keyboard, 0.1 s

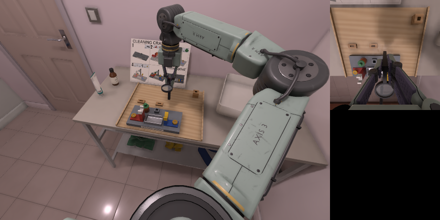R 20 387 523, 1 100 1, 98 0 -21, 11. Camera 567, 0 74 67, 100 0 0

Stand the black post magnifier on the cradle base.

> a16 f5 s10 x5
